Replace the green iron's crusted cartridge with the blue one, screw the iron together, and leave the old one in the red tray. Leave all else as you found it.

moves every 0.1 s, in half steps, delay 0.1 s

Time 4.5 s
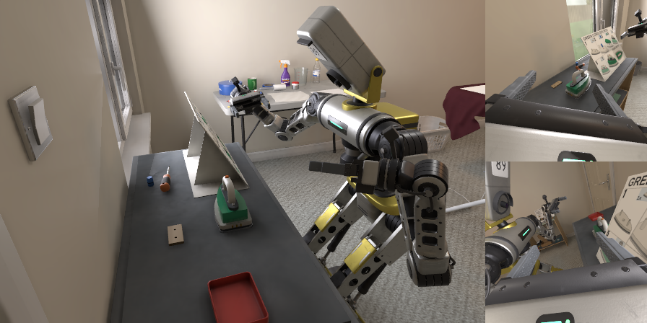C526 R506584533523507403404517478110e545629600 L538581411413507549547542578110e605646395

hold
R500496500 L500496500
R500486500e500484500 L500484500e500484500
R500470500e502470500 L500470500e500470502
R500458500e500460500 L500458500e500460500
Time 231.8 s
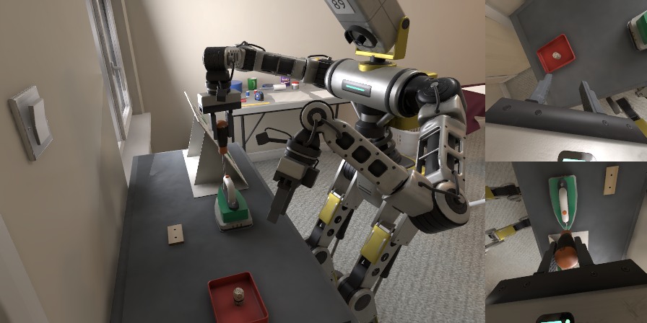C526 R481583467499600500416500446033e498538536 L511597386463591482537532587054e587589376

R501498503500394500500
R501500503500394500500e500502504
R501500503500392500500
R501500503500400500500
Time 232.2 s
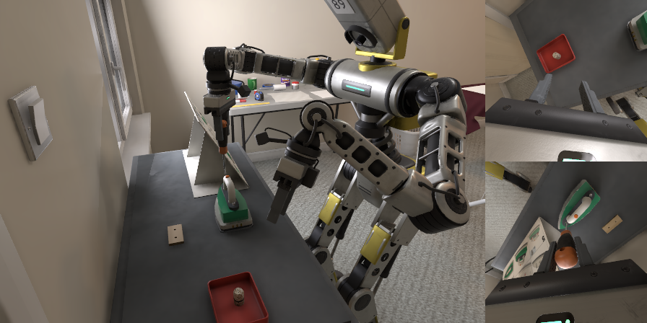C526 R481583467500600500482500402033e498540536 L512597386463591482537532587054e587589376

R501506503500438500500
R499512502500484500500
R500510500500534500500
R501504498501572498500
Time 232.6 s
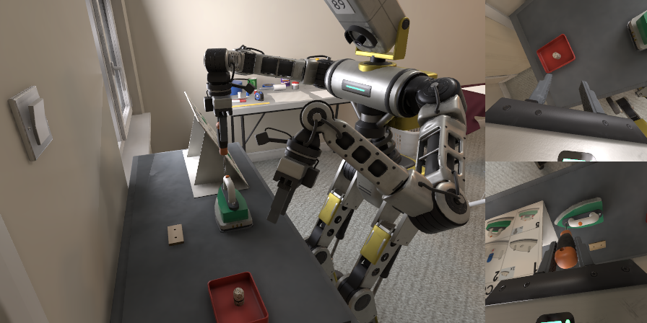C526 R481585468499600500518500402033e498541537 L512597386463591482537532587054e587589376

R502502496501592498500
R500502496501604498500
R499502497498608499500
R499502497498608499500e502488501
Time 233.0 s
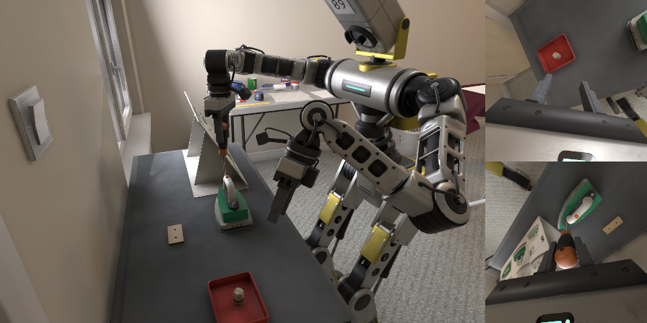C526 R481585467499600501445500416033e498540536 L512597386463591482537532587054e587589376

R499502497498608499500
R497502497498608499500
R497502497498608499500
R497502497500608500500
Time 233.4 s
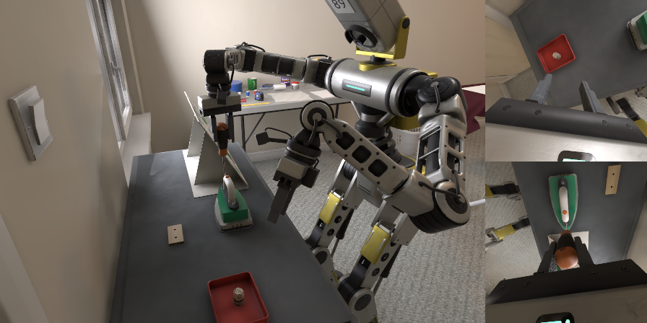C526 R480585467500600501402500483033e498538536 L512597386463591482537532587054e587589376

R496502498500608500500
R496502500497610501500
R497502501497610501500e503490508
R497502501499608502500
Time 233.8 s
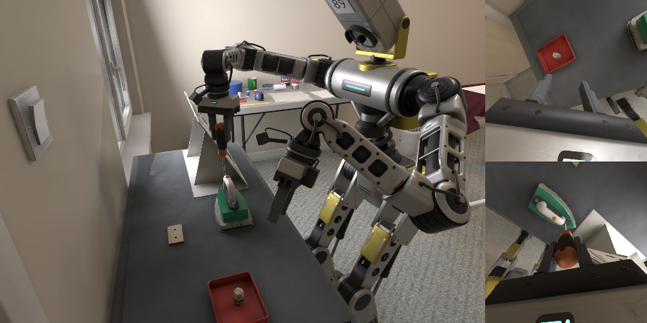C526 R480585467500600500421500561033e499536536 L512597386463591482537532587054e587589376

R497502501499608502500
R497502503499608502500
R497502503499608502500
R497502503500608500500e505484504
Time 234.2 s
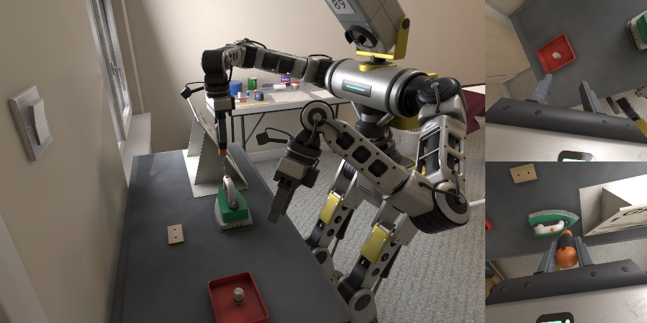C526 R480585467500600500490500600033e499534537 L512597386463591482537532587054e587589376

R498502504500610500500
R501502503501610503500
R501502503502608501500
R501502503502608501500
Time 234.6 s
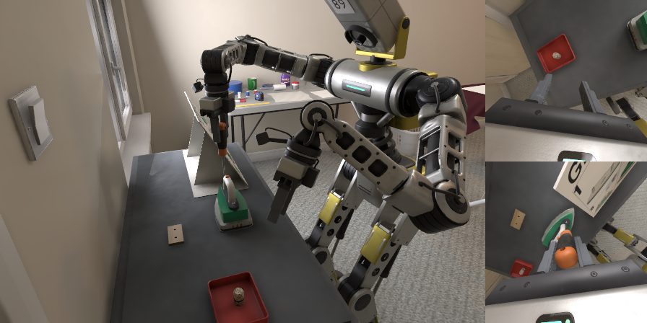C526 R480585468500600500567500574033e500531537 L512597386463591482537532587054e587589376

R501502503502608501500
R503502503502600501500
R502502501502564501500
hold
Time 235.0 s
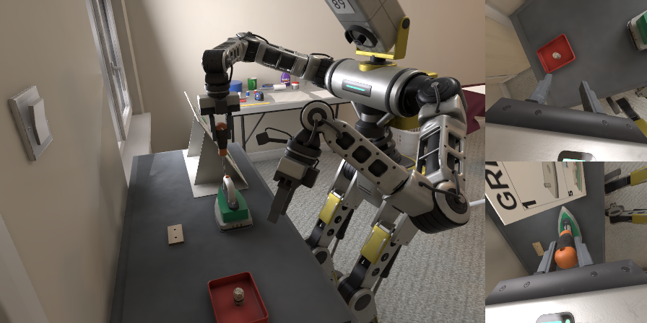C526 R480585468500600499600500508033e501529538 L512597386463591482537532587054e587589376

hold
hold
R499494502
R499488502500492500500
R497488501500456500500
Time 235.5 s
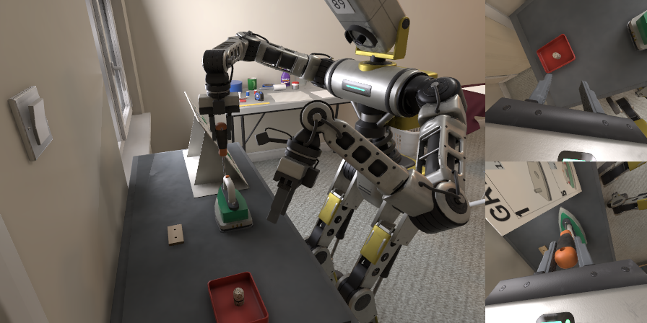C526 R480585468500600500600500505033e501528538 L511597385463591482537532587054e587589376

R498494499500414500500
R497500497500396500500
R496500498500394500500e497508497
R499500497500394500500
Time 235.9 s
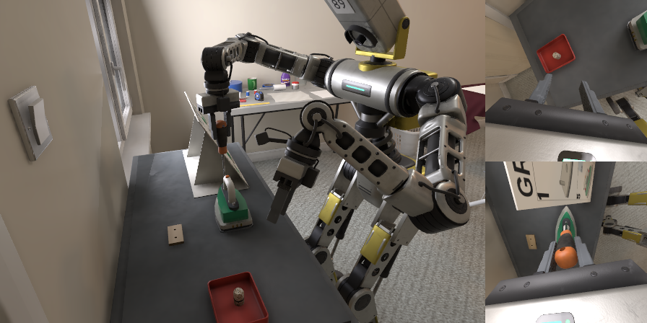C526 R480584468500600500578500563033e500531537 L511597386463591482537532587054e587589376

R499498497499392502500
R499498497499392502500
R499500497500394500500
R500500496500394500500
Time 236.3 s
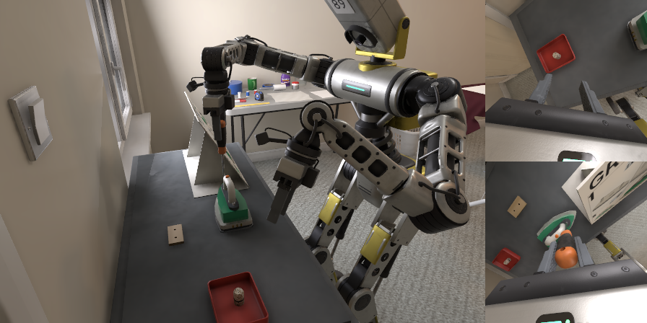C526 R479583468500600500507500600033e500533537 L511597386463591482537532587054e587589376

R502500496500392500500
R502500496500392500500
R502498496500394500500
R503500497500394500500e499504497
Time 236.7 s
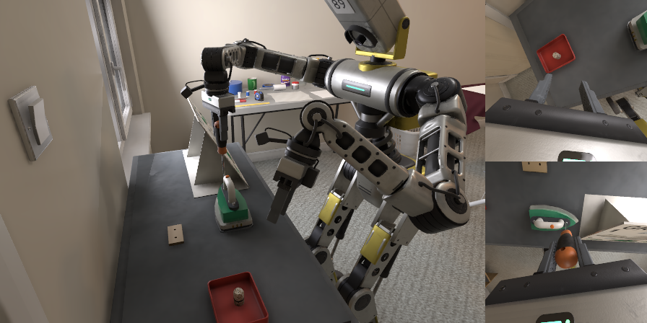C526 R479583467500600500433500574033e499536536 L511597386463591482537532587054e587589376

R504500500500392500500
R504500500500392500500
R502500501500394500500
R503500499500394500500
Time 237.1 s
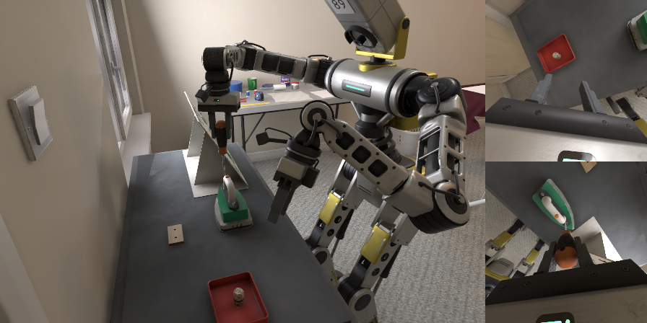C526 R480584467499600500400499502033e499538536 L512597386463591482537532587054e587589376

R504500502501392498500
R504498502501392498500
R501500503500394500500e499502502
R503500503498394499500
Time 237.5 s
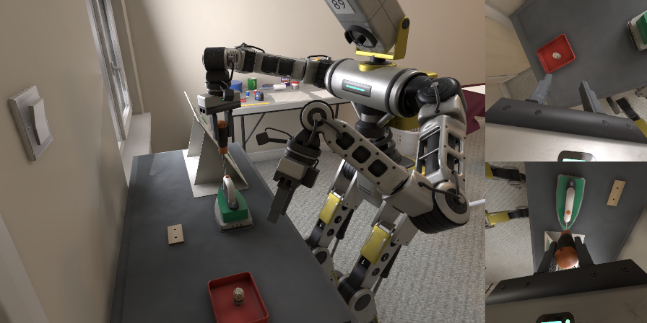C526 R481583467500600500430500429033e498539536 L511597386463591482537532587054e587589376

R503498503498392499500
R501500503500392500500
R498502504502400501500
R499506502500438500500
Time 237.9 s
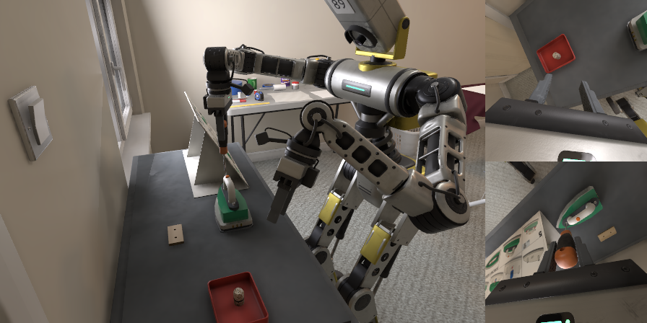C526 R481584467500600500494500400033e498541537 L511597386463591482537532587054e587589376

R500512500500484500500
R501510498500534500500
R501504498500572500500
R501502498501594498500
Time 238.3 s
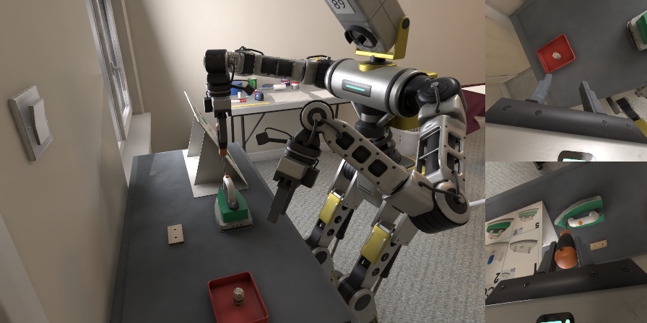C526 R481585467499600500502500400033e498542537 L511597386463591482537532587054e587589376

R500502496501604498500e503486497
R500502496500608500500
R499502497498608499500
R499502497498608499500
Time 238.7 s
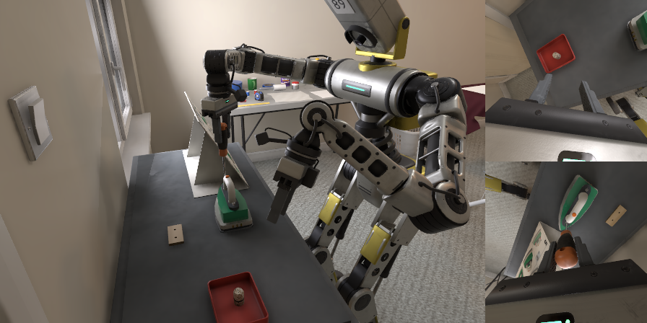C526 R481585467499600501431500428033e498539536 L512597386463591482537532587054e587589376

R497502497498608499500
R497502497498608499500
R496502498498610499500
R496502498498610499500
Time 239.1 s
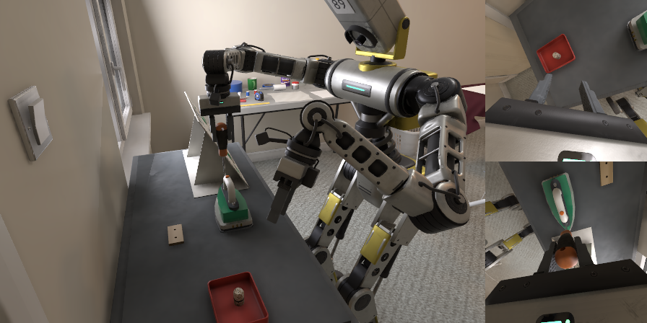C526 R480585467500600501400500502033e498538536 L512597386463591482537532587054e587589376

R496502498499608502500
R498502499499608502500
R497502501499610502500e504486506
R497502503497610501500
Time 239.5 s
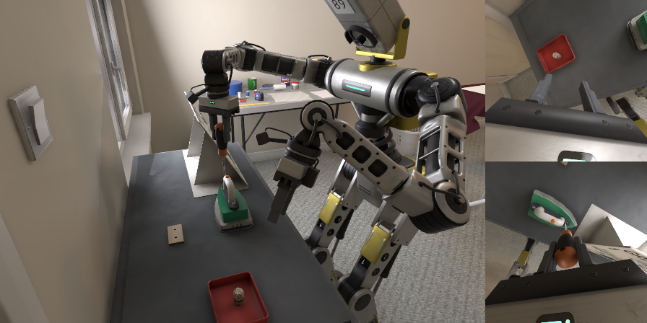C526 R480585467500600501434499575033e499536536 L512597386463591482537532587054e587589376

R497502503499608502500
R497502501499608502500
R498502504499610502500
R498502504499610502500
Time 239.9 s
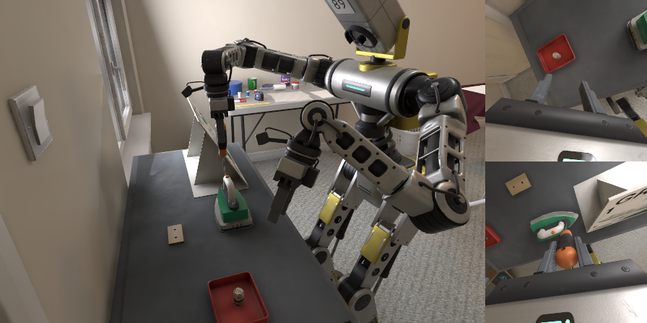C526 R480585468500600500510500599033e499534537 L512597386463591482537532587054e587589376

R499502502500608500500
R499502502502608501500
R501502503502610501500e506480501
R503502503502610501500
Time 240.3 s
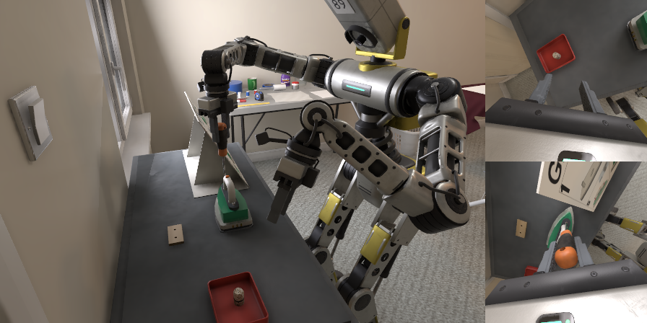C526 R480585468500600500580500560033e500531537 L512597386463591482537532587054e587589376

R504502502502600501500
R502502501502562501500
R499502502502522501500
hold
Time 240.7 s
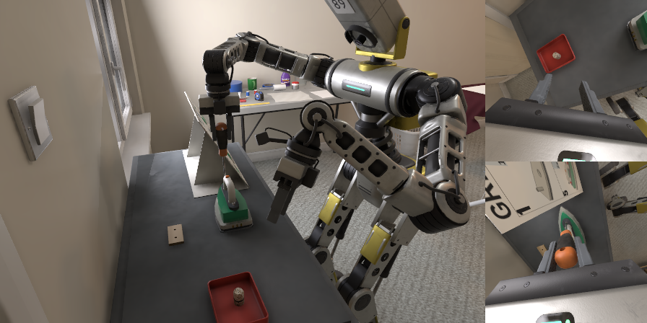C526 R480585468500600500600500505033e501529538 L512597386463591482537532587054e587589376

hold
R499494502
R499488502502492501500
R497488501502454501500
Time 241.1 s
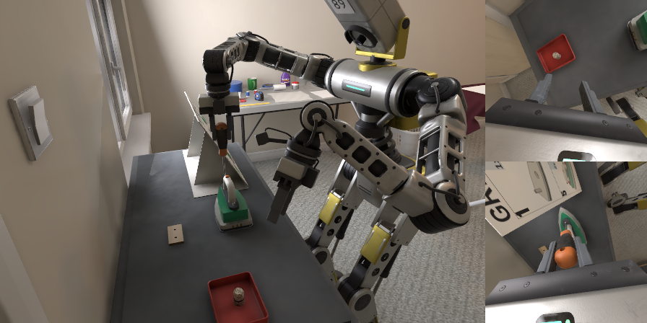C526 R480584469500600500600500506033e501529538 L511597386463591482537532587054e587589376

R497494497500414500500
R497500497500396500500
R498500499500394500500
R498498499500394500500
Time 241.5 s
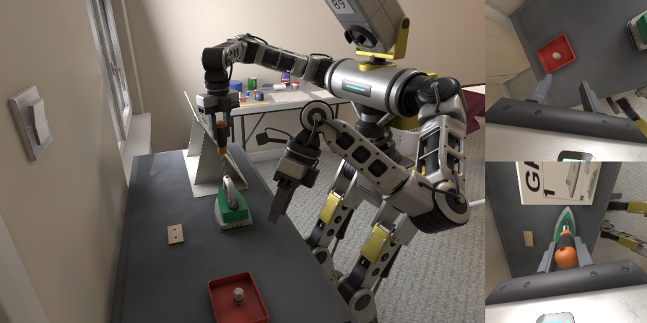C526 R480584468500600500577500563033e500531537 L511597386463591482537532587054e587589376

R497498497500392500500
R500500496500392500500
R500500496500394500500
R500500496500394500500e499506497
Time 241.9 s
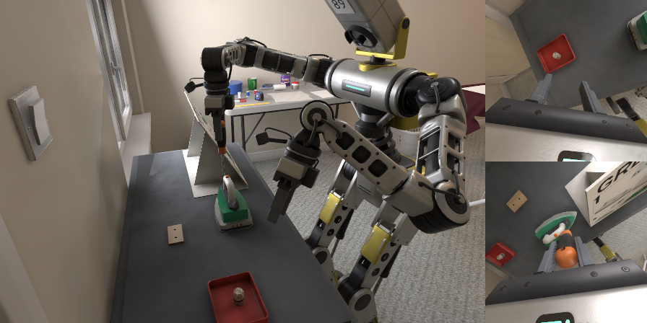C526 R479584467500600500497500600033e499534536 L511597386463591482537532587054e587589376

R501500498500392500500
R502498496500392500500
R502500496498394499500
R503500497498394499500
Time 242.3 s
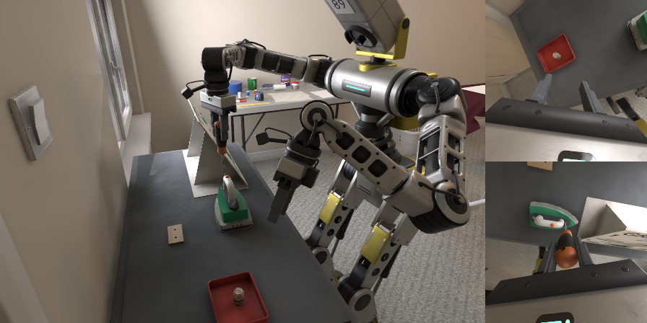C526 R480584467500600500425500567033e499536536 L512597386463591482537532587054e587589376

R504500500500392500500
R504500500500392500500
R503500499500392500500
R502500501500394500500e500500500
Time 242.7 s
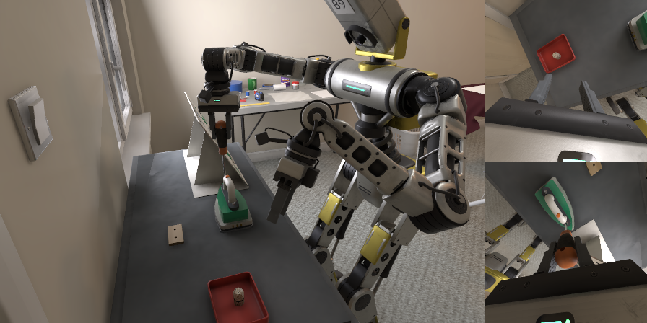C526 R480584466500600500400500491033e498539536 L511597386463591482537532587054e587589376

R504500502500394500500
R504498502500392500500
R503498503500392500500
R501500503500394500500
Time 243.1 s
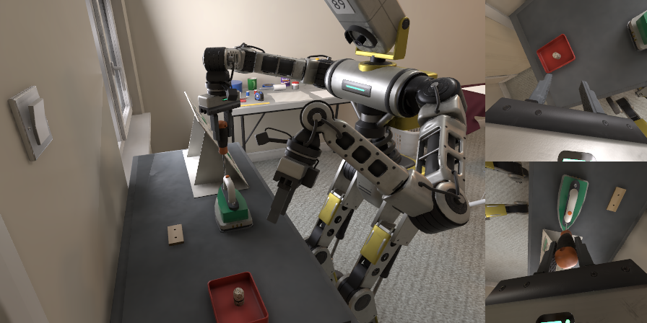C526 R481584467500600500438500421033e498540536 L511597386463591482537532587054e587589376

R501500503500394500500
R501500503500392500500
R500500504500400500500
R501508503500438500500
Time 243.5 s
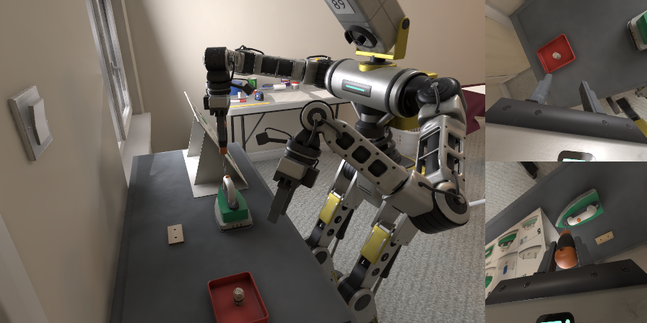C526 R481584468500600500512500401033e498542537 L511597386463591482537532587054e587589376

R500514500500484500500
R499510497500534500500
R501504498501570498500
R502502496501592498500e503490499
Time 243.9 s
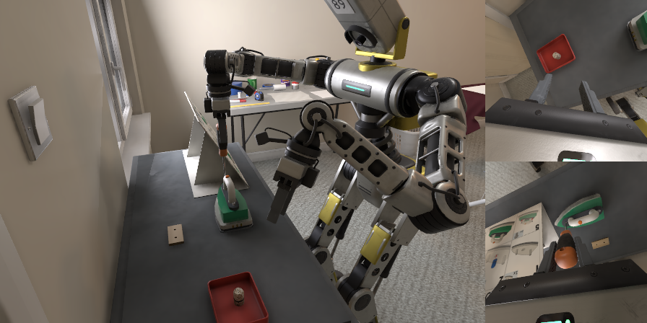C526 R481585467499600500495500400033e498542537 L511597386463591482537532587054e587589376

R501502498500604500500
R499502497500608500500
R499502497499608497500
R497502497498608499500
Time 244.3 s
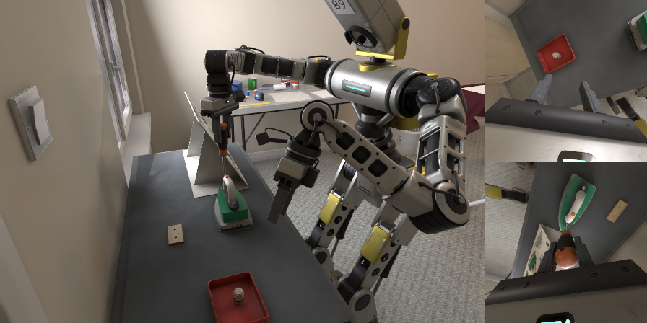C526 R481585467499600500424500434033e498540536 L512597386463591482537532587054e587589376

R499502497500608500500
R497502497500608500500
R496502498498608499500e502490501
R496502500498608499500
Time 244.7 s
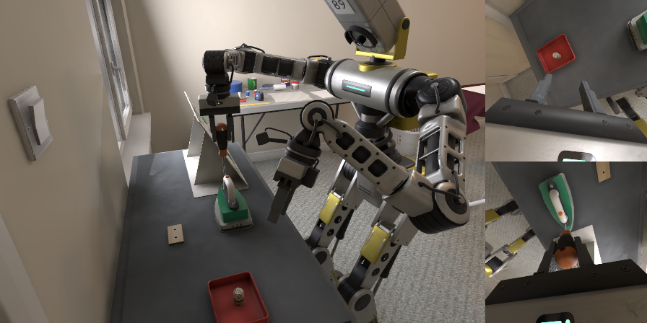C526 R480585467500600501401500511033e498539536 L512597386463591482537532587054e587589376

R497502501497608501500
R498502499499608502500
R497502501500608500500
R496502500500608500500
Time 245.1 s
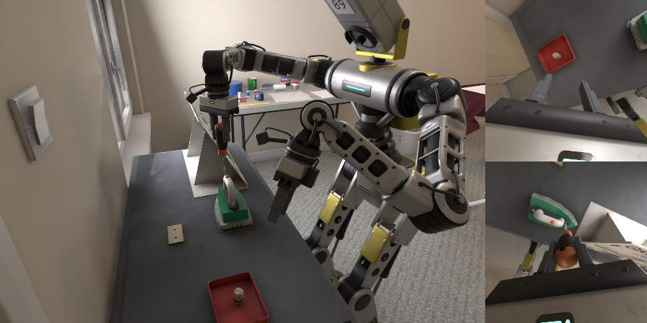C526 R480585467500600501440500580033e499537536 L512597386463591482537532587054e587589376

R497502503499608502500
R498502504499608502500e502488505
R498502504499608502500
R499502502499608502500
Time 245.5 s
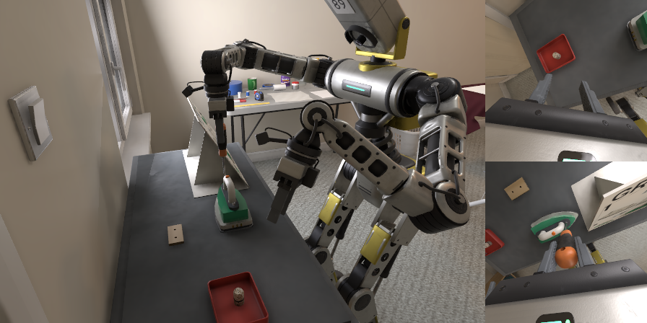C526 R480585468500600500518500598033e499535537 L512597386463591482537532587054e587589376

R499502502500608500500
R499502502502608501500
R501502503502608501500e505484502
R503502503501608503500
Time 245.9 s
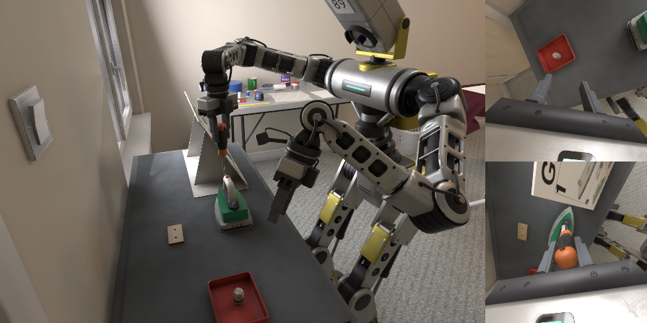C526 R480585468500600500584500555033e500532537 L512597385463591482537532587054e587589376

R503502503502600501500
R499502502500564500500
hold
R499502502502504501500
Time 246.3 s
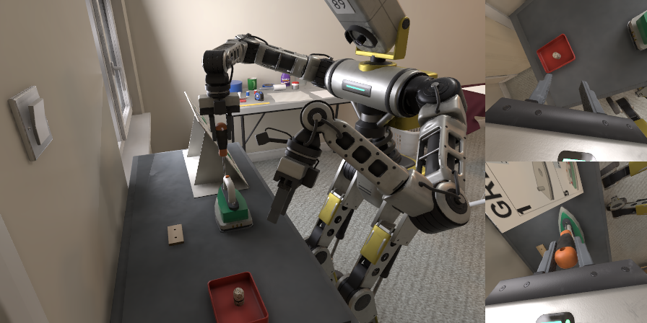C526 R480585468500600499600500509033e500531538 L512597386463591482537532587054e587589376

hold
hold
R499502502502492501500
R499500502502484501500
R500490500502486501500
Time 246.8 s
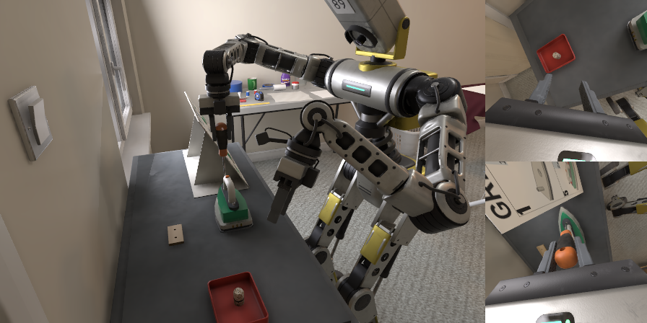C526 R480585468500600499599500513033e500531538 L512597385463591482537532587054e587589376

R500474500
R500452500
R499436497
R498422490499494497500
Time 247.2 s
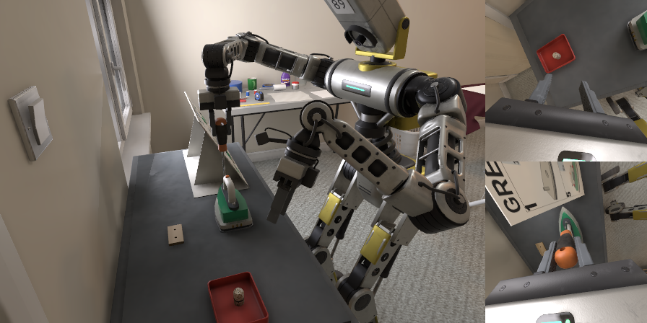C526 R480578468500600500599500517033e502527537 L511597386463591482537532587054e587589376

R497420477501490494500
R507440446500492496500
R517468418500494500500
R525494406
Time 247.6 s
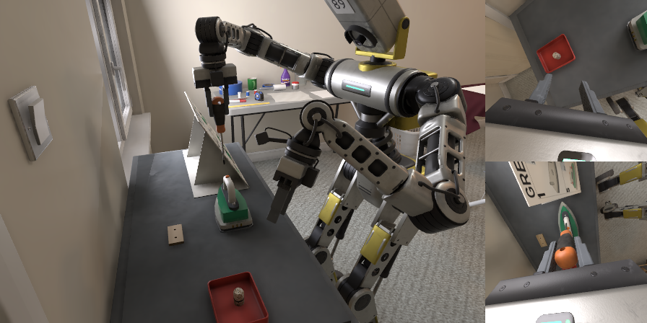C526 R481564460503600500597497523033e505523523 L511597386463591482537532587054e587589376

R527516409500498504500
R522542427
R514562449498502504500
R505562474
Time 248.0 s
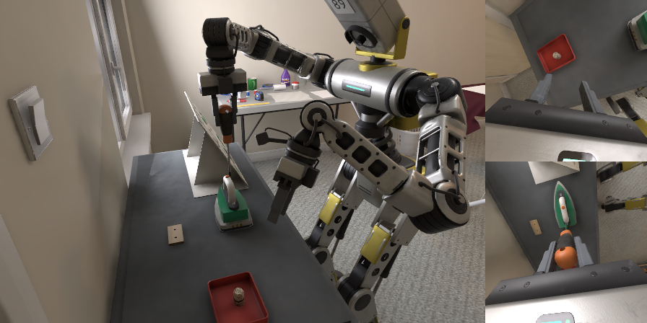C526 R486569442500600501597499524033e508527509 L512597385463591482537532587054e587589376

R502550490500492500500
R501528498500456500500
R499510497498418499500
R496500498498402499500
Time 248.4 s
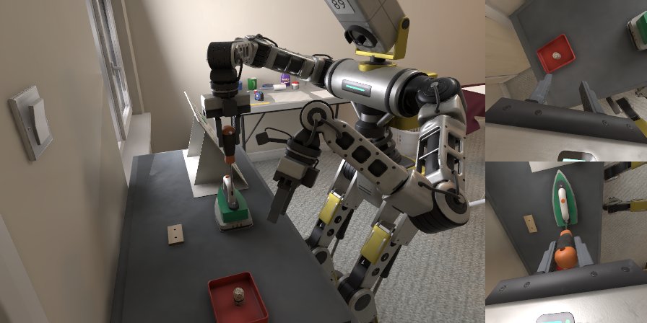C526 R487578440500600500589500545033e507531508 L511597386463591482537532587054e587589376

R496500498500398500500
R499500497500398500500
R499502497500398500500
R499502497500398500500
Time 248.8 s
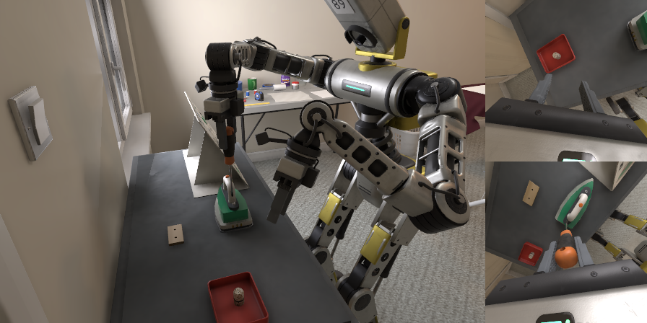C526 R486579439500600500533500594033e507533507 L511597386463591482537532587054e587589376

R499502497500398500500
R502502496500398500500
R503502497500396500500
R503502497498396499500
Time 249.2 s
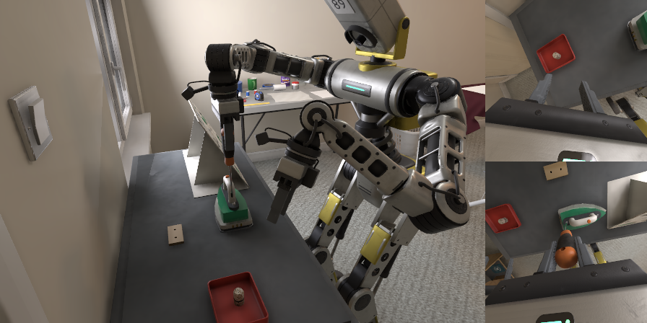C526 R486579439500600501457499590033e506535507 L511597386463591482537532587054e587589376

R502502496498398499500
R501502498500398500500
R503500499500398500500
R504500500500398500500
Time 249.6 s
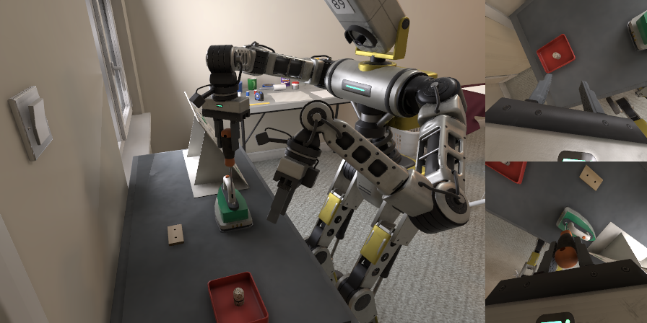C526 R486580438500600500406500534033e506536506 L511597386463591482537532587054e587589376

R504502502500398500500
R504502502498398499500
R504502502498396499500
R502502501500396500500
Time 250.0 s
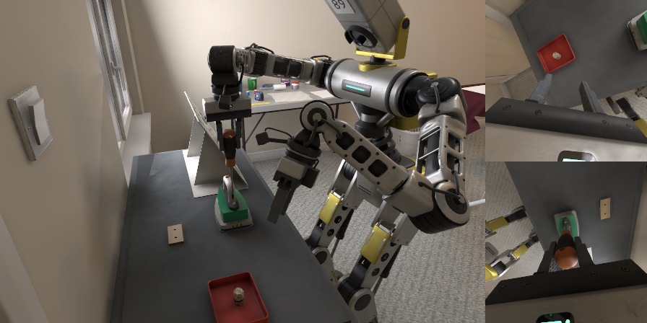C526 R487580438500600500409500458033e505538507 L511597386463591482537532587054e587589376

R501502503500398500500
R503502503500398500500
R501502503500406500500
R501508503500442500500
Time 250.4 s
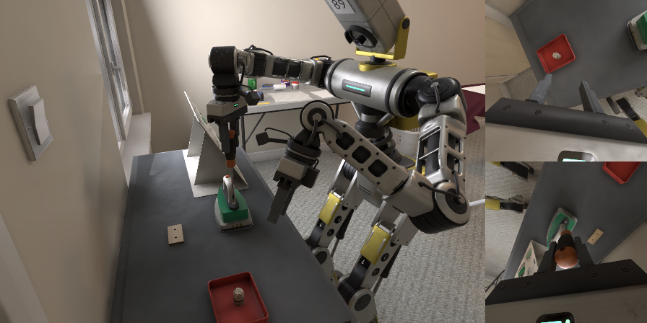C526 R488581439500600500465500406033e505539508 L511597386463591482537532587054e587589376

R499514502500478500500
R499510502
hold
hold
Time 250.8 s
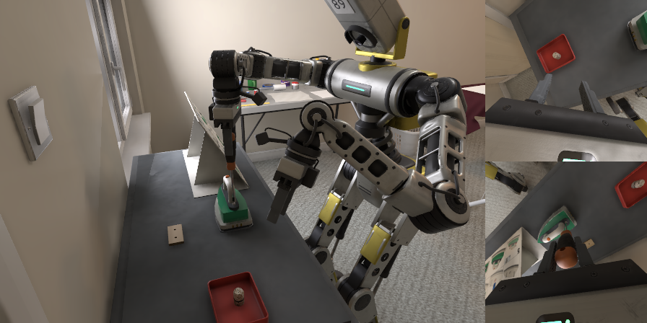C526 R488583439500600500482500402033e504540508 L511597386463591482537532587054e587589376

hold
R501502498
R503504499
R502508501
R499510502500506500500
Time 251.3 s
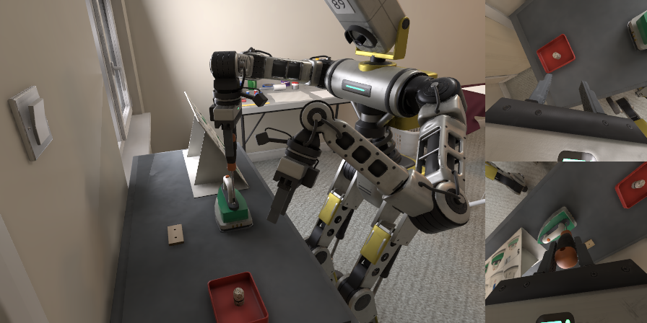C526 R488584439500600500482500402033e504540508 L512597386463591482537532587054e587589376

R498508499500536500500
R498508499502570501500e503494499
R498508499502594501500e503492499
R496508498500604500500
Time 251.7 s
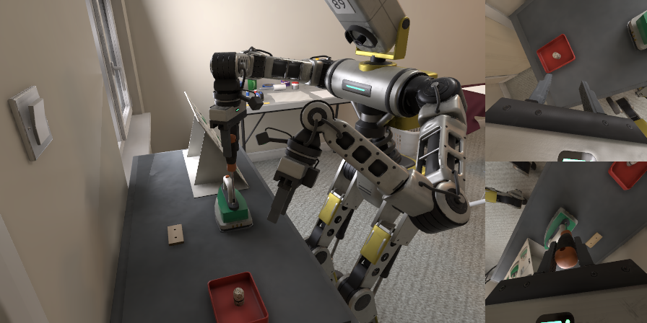C526 R488584439499600500440499420033e504539508 L512597386463591482537532587054e587589376

R496508498501608498500
R496508498501610498500
R498508499502610501500
R497508501500608500500
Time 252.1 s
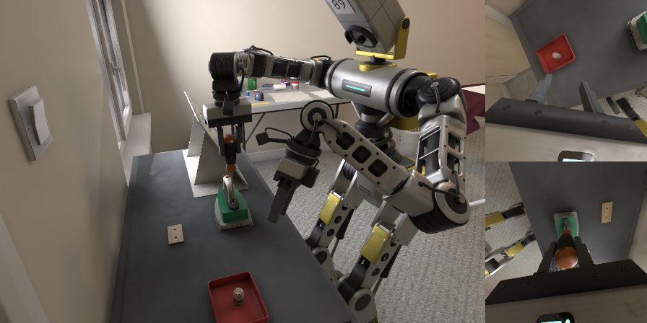C526 R487584438499600500401499489033e505538508 L512597386463591482537532587054e587589376

R497508501501608498500
R497508501501610498500
R499508502501610498500
R499508502500608500500
